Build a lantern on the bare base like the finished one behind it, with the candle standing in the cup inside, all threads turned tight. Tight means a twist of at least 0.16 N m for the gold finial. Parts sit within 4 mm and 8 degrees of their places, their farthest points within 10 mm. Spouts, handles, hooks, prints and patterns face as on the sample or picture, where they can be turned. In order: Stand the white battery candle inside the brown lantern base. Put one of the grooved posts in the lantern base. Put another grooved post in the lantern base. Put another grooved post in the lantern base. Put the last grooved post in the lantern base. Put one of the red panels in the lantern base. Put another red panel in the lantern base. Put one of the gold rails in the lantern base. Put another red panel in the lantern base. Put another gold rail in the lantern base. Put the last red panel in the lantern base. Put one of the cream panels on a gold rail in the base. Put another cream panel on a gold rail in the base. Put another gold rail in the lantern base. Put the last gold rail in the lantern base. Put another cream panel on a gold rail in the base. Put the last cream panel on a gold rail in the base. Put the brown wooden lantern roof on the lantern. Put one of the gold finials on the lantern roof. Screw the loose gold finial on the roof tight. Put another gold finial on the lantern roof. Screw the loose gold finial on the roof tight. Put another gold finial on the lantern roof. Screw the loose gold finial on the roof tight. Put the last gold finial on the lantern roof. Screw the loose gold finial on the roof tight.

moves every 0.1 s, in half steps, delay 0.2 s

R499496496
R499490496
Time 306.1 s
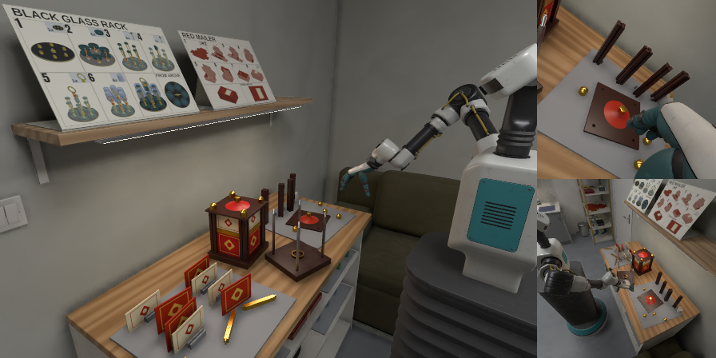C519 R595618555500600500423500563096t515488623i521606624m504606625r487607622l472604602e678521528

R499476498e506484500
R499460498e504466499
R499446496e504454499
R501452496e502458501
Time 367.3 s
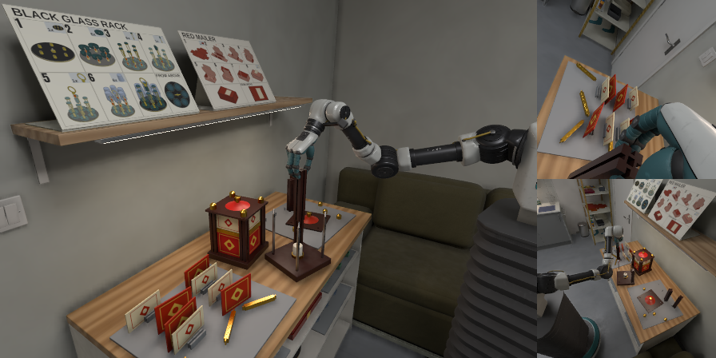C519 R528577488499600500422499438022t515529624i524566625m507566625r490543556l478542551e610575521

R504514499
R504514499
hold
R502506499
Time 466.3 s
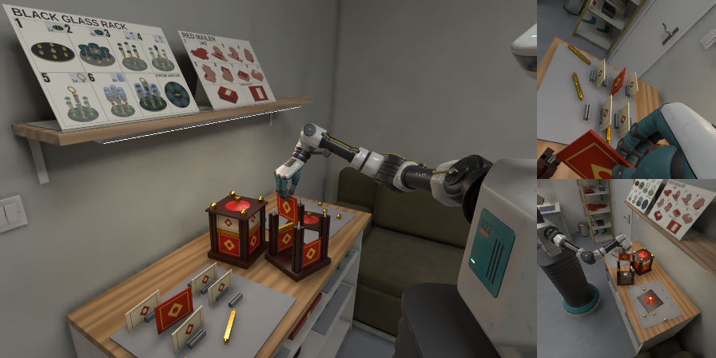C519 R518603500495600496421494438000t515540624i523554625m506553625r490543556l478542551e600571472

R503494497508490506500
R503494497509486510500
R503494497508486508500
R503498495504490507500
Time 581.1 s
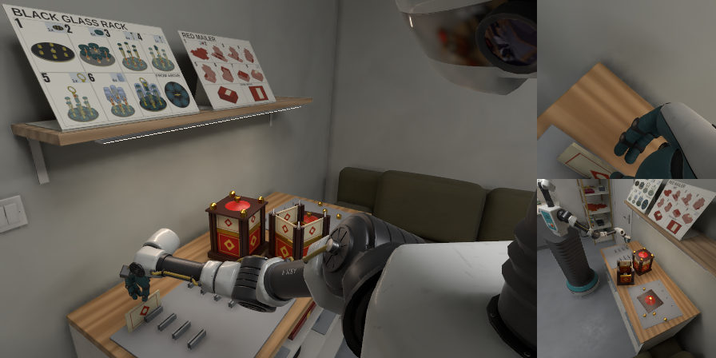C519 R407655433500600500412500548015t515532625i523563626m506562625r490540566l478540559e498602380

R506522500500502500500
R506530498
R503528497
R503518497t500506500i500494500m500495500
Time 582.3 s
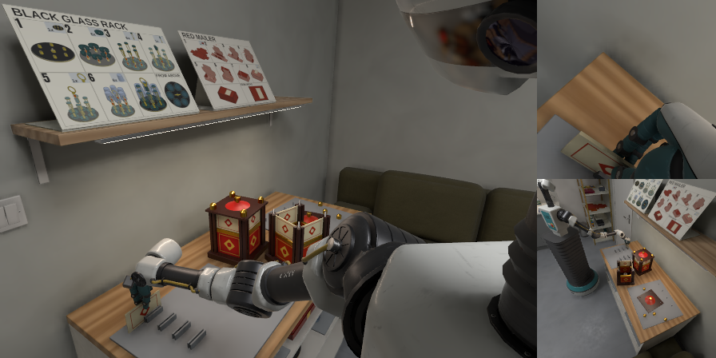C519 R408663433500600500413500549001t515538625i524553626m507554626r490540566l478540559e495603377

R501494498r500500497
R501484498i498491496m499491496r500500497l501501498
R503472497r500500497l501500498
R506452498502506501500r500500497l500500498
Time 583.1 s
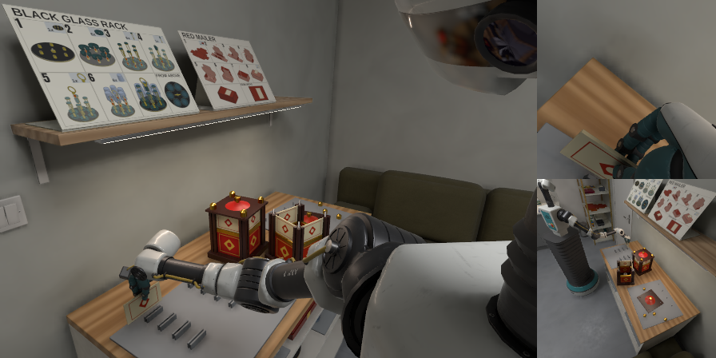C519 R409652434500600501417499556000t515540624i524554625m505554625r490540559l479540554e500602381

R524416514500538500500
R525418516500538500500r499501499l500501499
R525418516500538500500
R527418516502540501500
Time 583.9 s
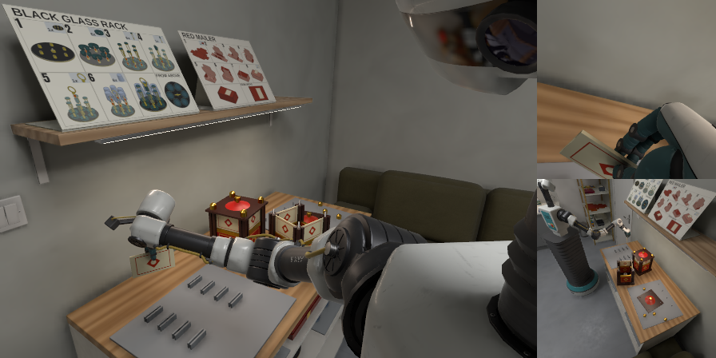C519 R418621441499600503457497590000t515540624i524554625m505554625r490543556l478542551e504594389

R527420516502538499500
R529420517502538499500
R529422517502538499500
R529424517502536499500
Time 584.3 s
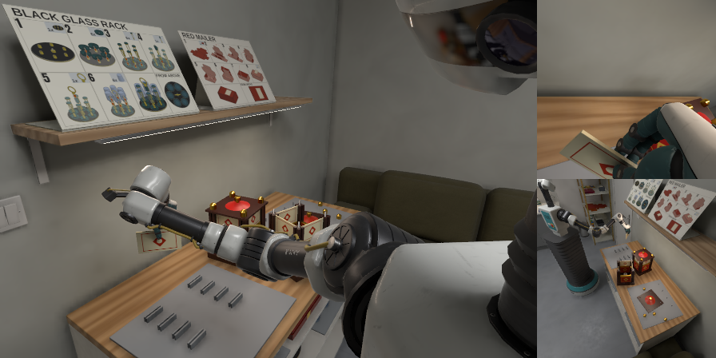C519 R424605445499600503482496598000t515540624i524554625m505554625r490543556l478542551e498589389

R526434514502532499500
R522452511502526499500
R517472508502518499500
hold
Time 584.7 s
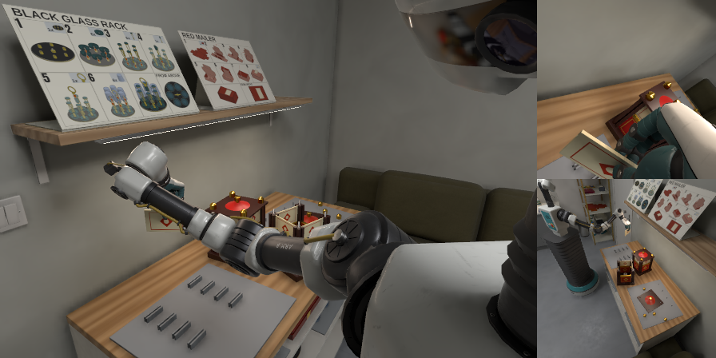C519 R428593448500600505505495600000t515540624i524554625m505554625r490543556l478542551e491584387

hold
hold
hold
hold
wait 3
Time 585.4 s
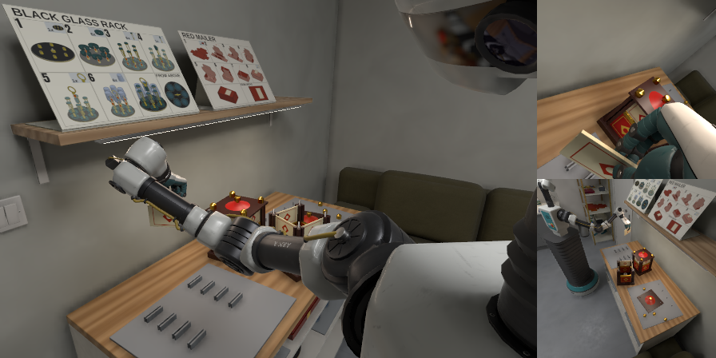C519 R429592449500600505508495600000t515540624i524554625m505554625r490543556l478542551e490584387

B499499498
B497495493
B495489485
B492483477
B489477469
Rt503517494i497489496 B487473463
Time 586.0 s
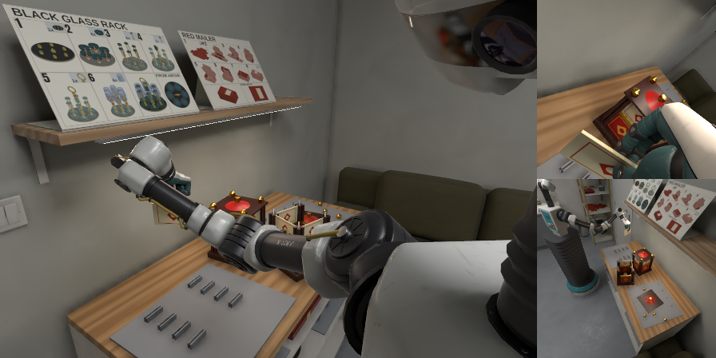C519 R436591455501600505511495599000t515540624i524554625m505554625r490543556l478542551e496583393

B485470458
B484468455
B483466452
B482465451
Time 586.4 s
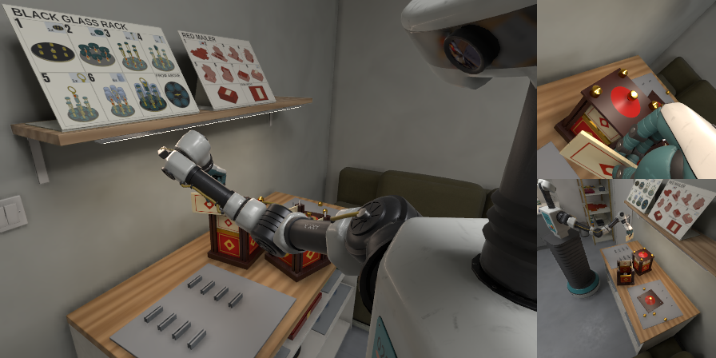C519 R462592479501600505523495597000t515540625i524553626m505554625r490543556l478542551e516583411

B482465452
B483467454
B485469456
B487473461
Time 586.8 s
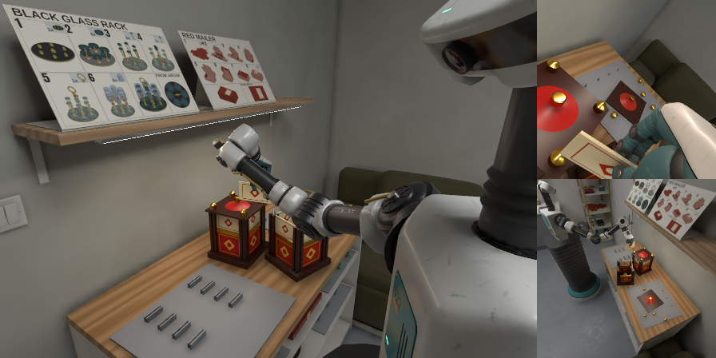C519 R499592503502600505536495593000t515540625i524553626m505554625r490543556l478542551e542584428

B488477467
B491481474
B494486481
B496492489
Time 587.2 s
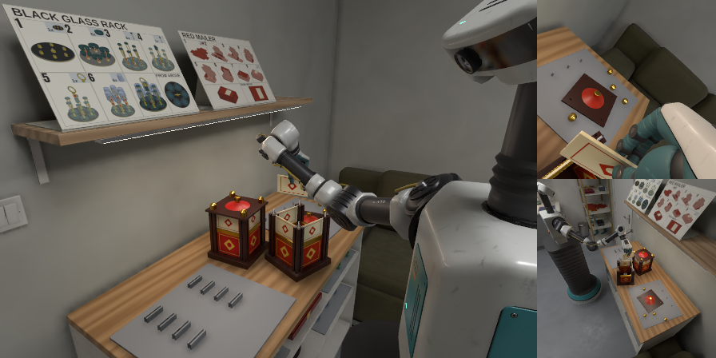C519 R529592518502600504547495588000t515540625i524553626m505554625r490543556l478542551e562584438

hold
hold
hold
hold
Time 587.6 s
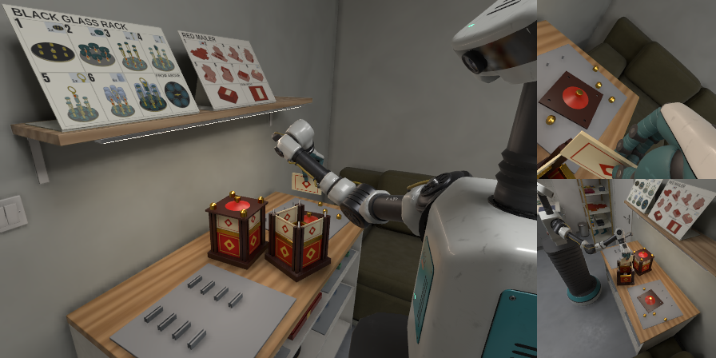C519 R538592521502600504549495587000t515540625i524553626m505554625r490543556l478542551e566584439

hold
hold
hold
hold
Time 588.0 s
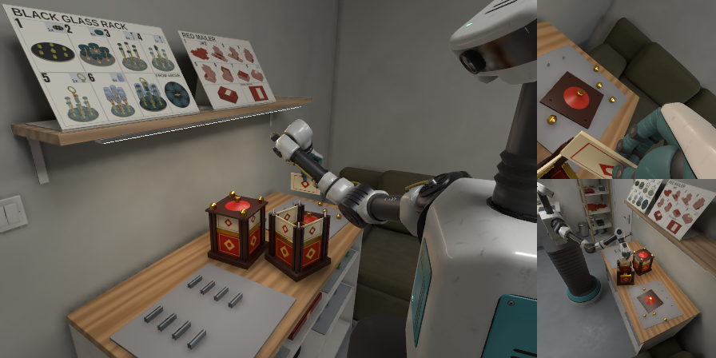C519 R537592521502600504549495587000t515540625i524553626m505554625r490543556l478542551e566584439

hold
hold
hold
R510498499500506500500
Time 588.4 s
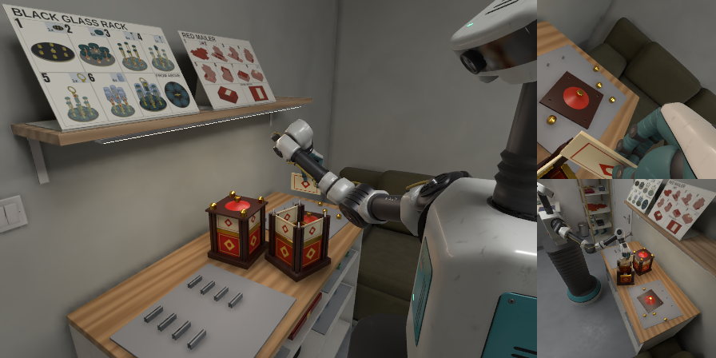C519 R537592521502600505549495587000t515540625i524553626m505554625r490543556l478542551e566584439

R521504503500514500500
R531522506502524499500
R535544507502534499500
R531564506502538499500
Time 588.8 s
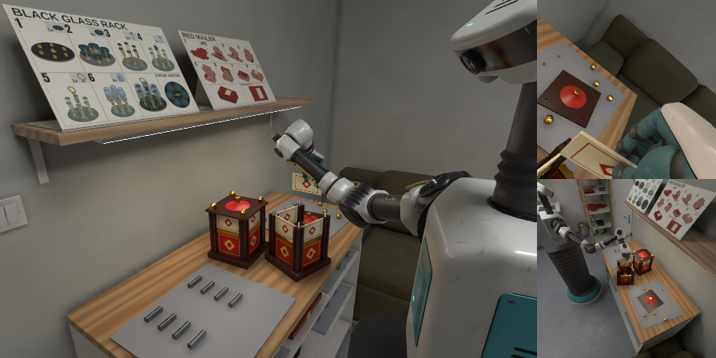C519 R539593522503600504554495584000t515540625i524553626m505554625r490543556l478542551e566584440

R521568503502538499500
R510554499502530499500
R503534497500522500500
R503514497
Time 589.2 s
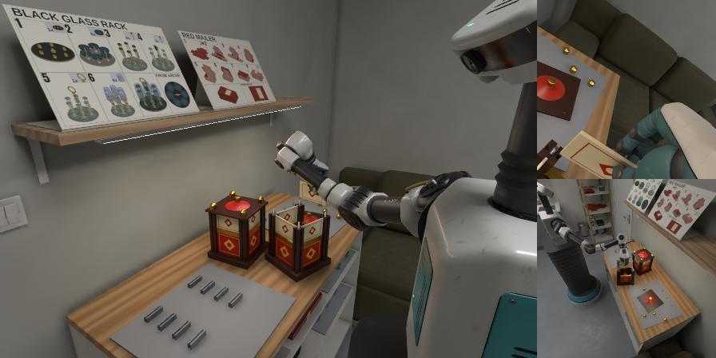C519 R545606523504600504573494568000t515540625i524553626m505554625r490543556l478542551e563586438

R503502495500504500500
hold
hold
hold
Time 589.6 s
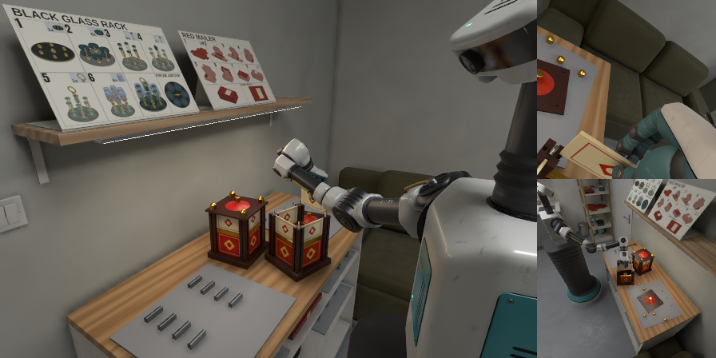C519 R545609523504600504578494562000t515540625i524553626m505554625r490543556l478542551e561586437

R501502496498502501500
R499508496496502501500
R499512496497502503500
R501510496
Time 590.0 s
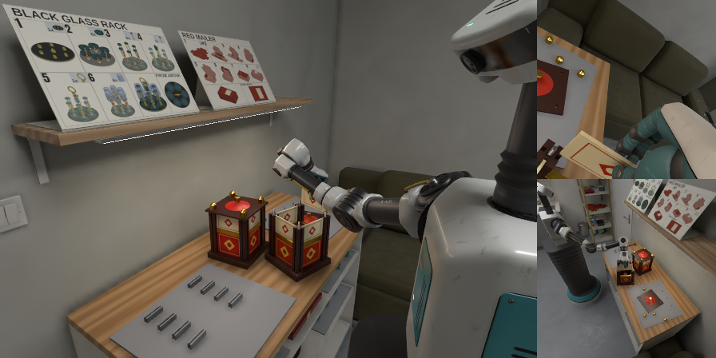C519 R545610523504600503578495562000t515540625i524553626m505554625r490543556l478542551e560586437

R503508495
R503506497
hold
R501500496
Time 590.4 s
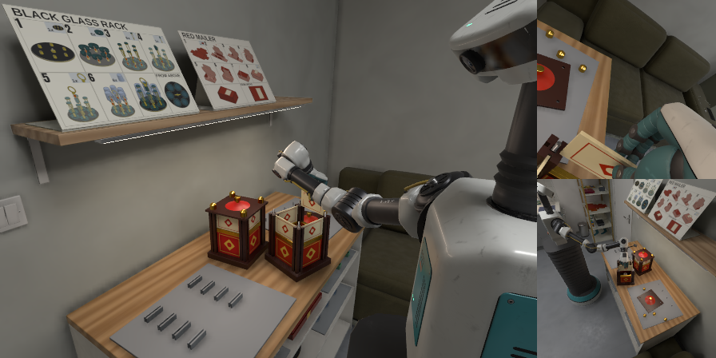C519 R544612523503600502579496561000t515540625i524553626m505554625r490543556l478542551e560586437

hold
hold
hold
R503502495
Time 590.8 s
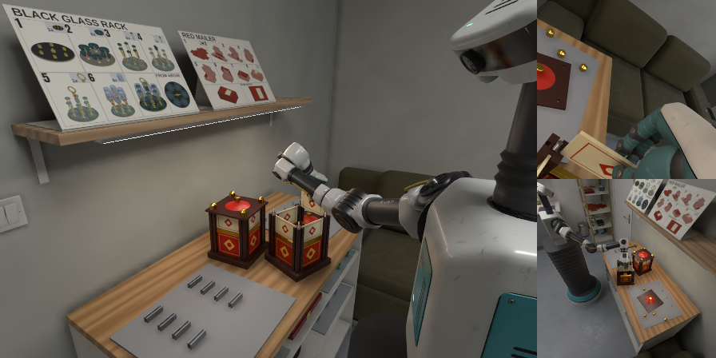C519 R544613523503600502579496561000t515540625i524553626m505554625r490543556l478542551e561586437

R503514495
R501532496
R501546496
R501548496
R501544498
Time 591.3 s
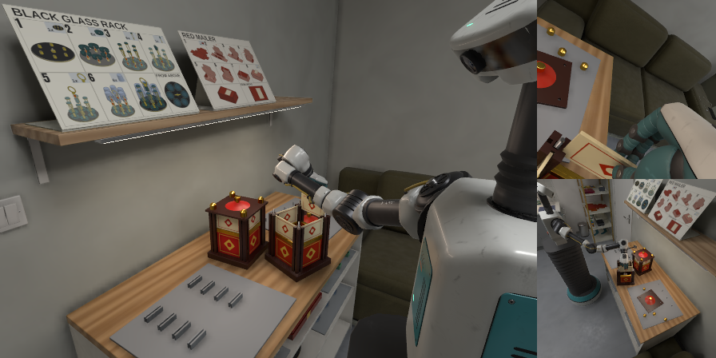C519 R544618523503600502579496561000t515540625i524553626m505554625r490543556l478542551e561588436

R503534497
R503524495
R501518496
R501514496t502518493i497489495m500493496
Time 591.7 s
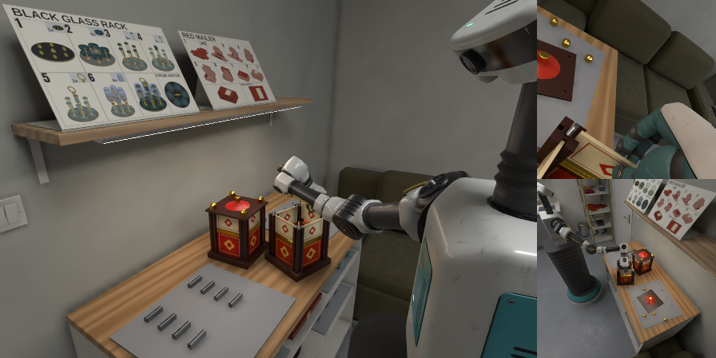C519 R545627524503600502579496561000t515540625i524553626m505554625r490543556l478542551e561591435

R501506496
hold
hold
Rt502514495i499492497m500494498
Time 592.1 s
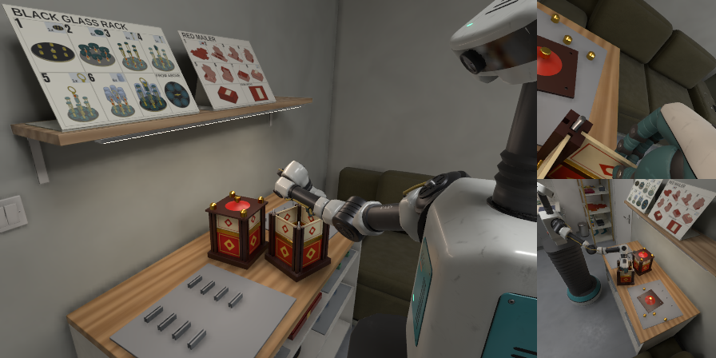C519 R544630523503600502579496561000t515540624i523553625m506554625r490543556l478542551e561591434

Rt501505499i500497499m500498499
Rt500499500i500501500m500501500
Rt500497500i500503500m500503500
Rt500495500i499505500m500505500
Rt500493500i500508500m500507500r500498504l501498502
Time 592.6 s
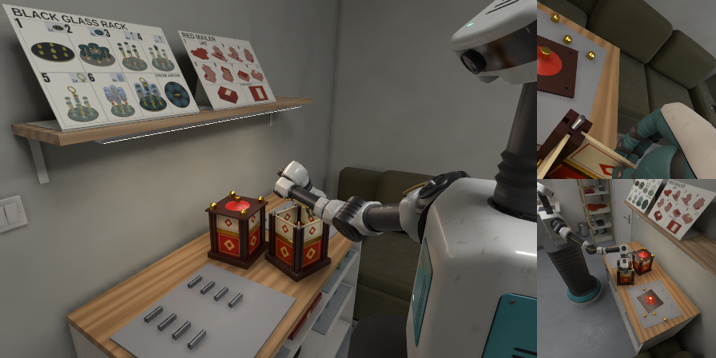C519 R544630523503600502579496561002t515538625i524555626m506556625r490543556l478542551e561591434

Rt500495500i500505500m500504500r500499503l500499503
Rr500498507l501498505
Rr500500504l500499503
Rr500500504l501498503
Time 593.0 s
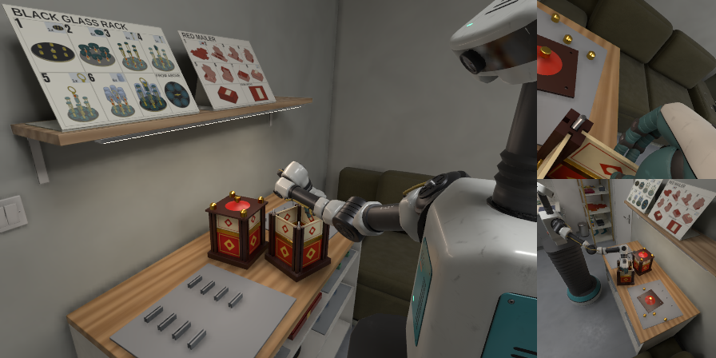C519 R544630523503600502579496561014t515532625i523562626m506562625r490541560l478540554e561591434

R501492498r500500502l501499503
R501484498t500501500r500500502
R503472495r500500502
R502452493r500499501l500500501
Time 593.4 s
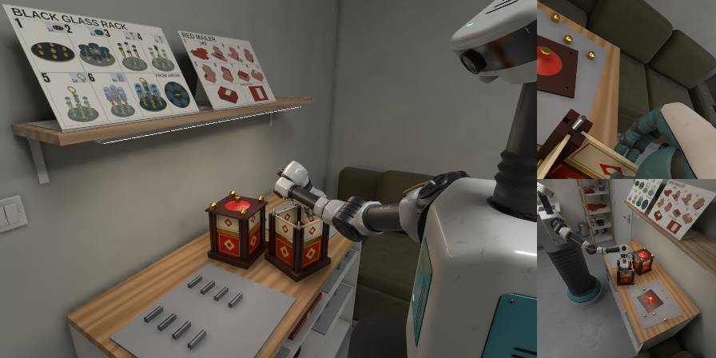C519 R544629524503600502579496561014t515532625i523561626m506562625r490541564l479539558e560591434

R499436490t500495500i500505500m500505500r500499501
R492432479500498500500t500487500i500512500m500512500
R485438467
R484460465498498501500
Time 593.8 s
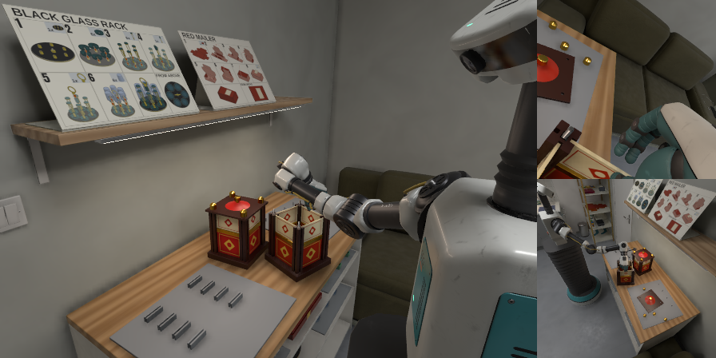C519 R544619522503600502579496562024t515527625i523567626m506567625r490540566l479539559e562589436

R488478472
R494492485
hold
hold
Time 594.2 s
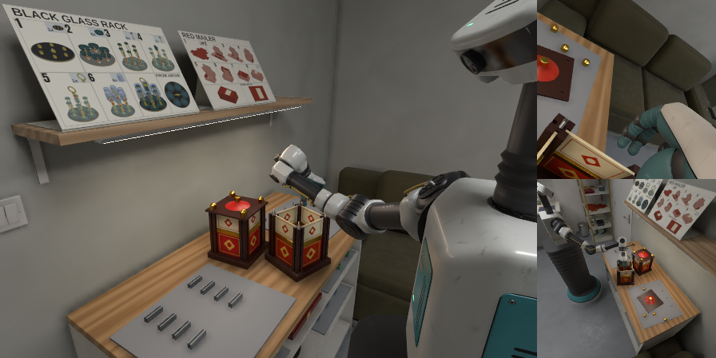C519 R541614517503600501578497562038t515520625i523573626m506573625r490540566l479539559e563590435

hold
hold
B499498501
B498495502
B496493503
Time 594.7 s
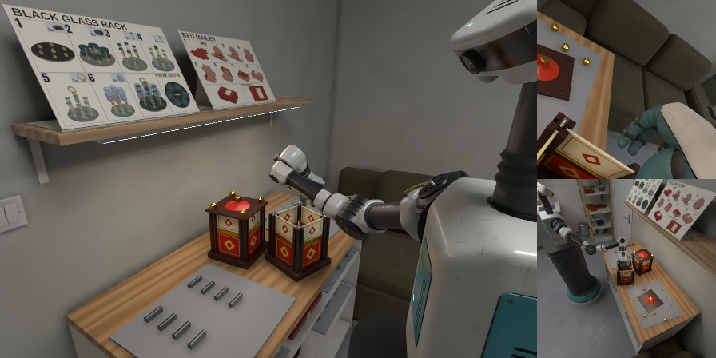C519 R541614517503600501578497562038t515520625i523573626m506573625r490540566l479539559e563590436

B495491504
B494488505
B494486505
B493484506
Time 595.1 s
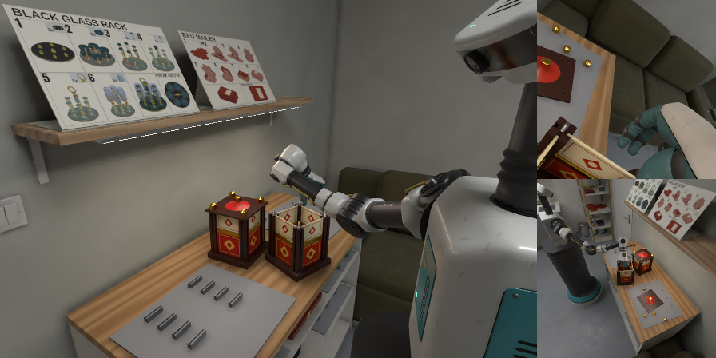C519 R542614520503600501577497563038t515520625i523573626m506573625r490540566l479539559e565590439

B491482507
B490480509
B489478509
B488476510
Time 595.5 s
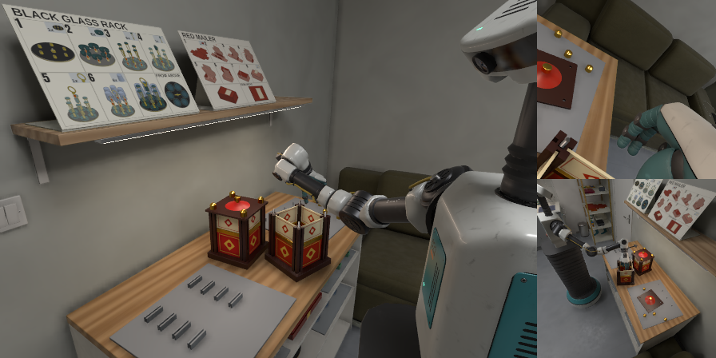C519 R544614525503600501576497565038t515520625i523573626m506573625r490540566l479539559e568590444

B487474511
B487472512
B486471512
B485469512
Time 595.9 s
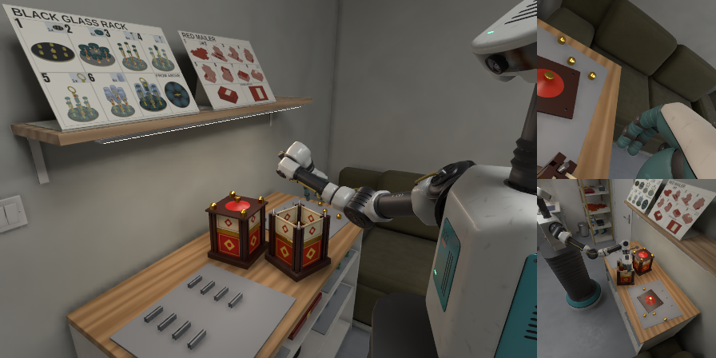C519 R546614533503600502574497567038t515520625i523573626m506573625r490540566l479539559e573590453

B484467513
B484466514
B484465515
B483464515
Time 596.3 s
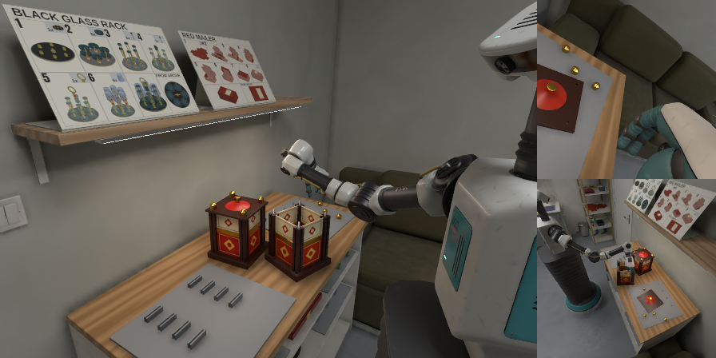C519 R549614543503600502571497570038t515520625i523573626m506573625r490540566l479539559e579590464

B482463515
B482462515
B482461516
B481461516
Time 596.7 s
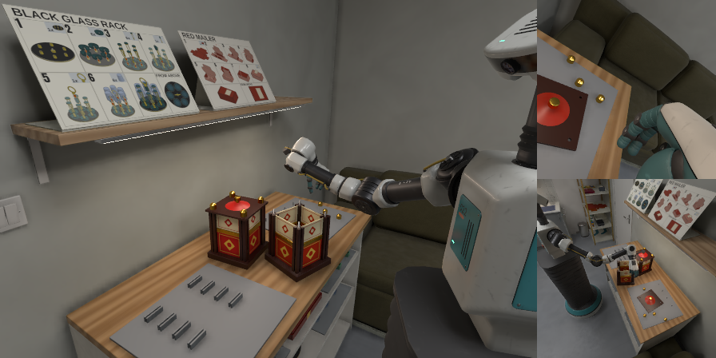C519 R551614554503600502568497574038t515520625i523573626m506573625r490540566l479539559e585590477

B481461516
B481460516
B481460517
B481459517
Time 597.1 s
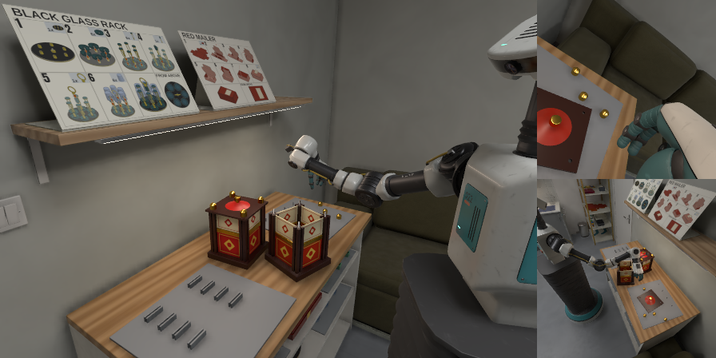C519 R554614567503600502564497577038t515520625i523573626m506573625r490540566l479539559e591590491

B481460516
B481460516
B481461516
B481461516
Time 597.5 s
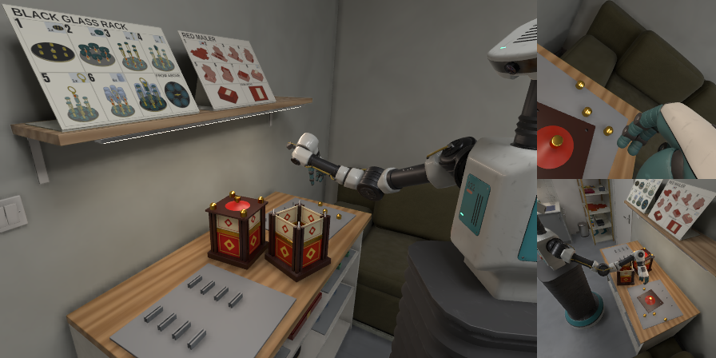C519 R555614579502600502560497580038t515520625i523573626m506573625r490540566l479539559e597590506

B482462516
B483463515
B483464515
B483465515
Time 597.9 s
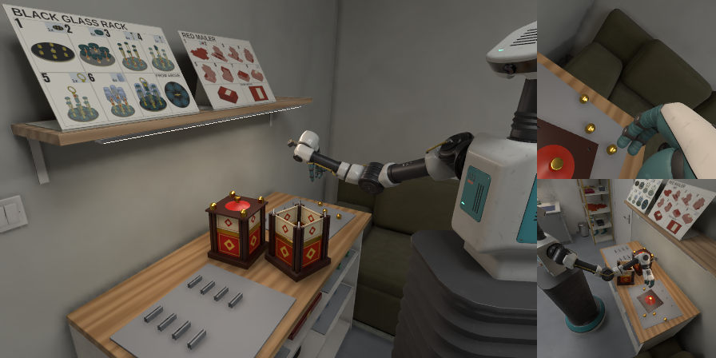C519 R556614591502600502556497583038t515520625i523573626m506573625r490540566l479539559e601590520

B484466514
B484467513
B485469513
B486471512
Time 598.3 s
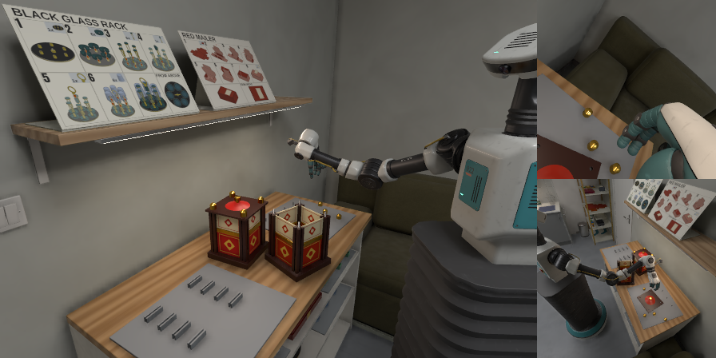C519 R556614602502600502553497585038t515520625i523573626m506573625r490540566l479539559e604590533

B486472511
B487473511
B488476510
B489478509
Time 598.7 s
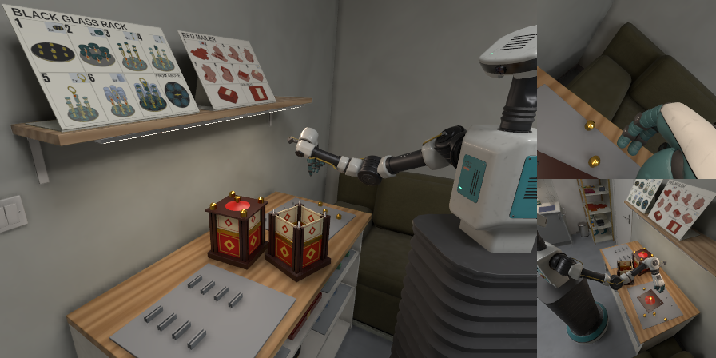C519 R556614611502600502550497587038t515520625i523573626m506573625r490540566l479539559e607590543

B490479509
B491481508
B492484507
B493486506
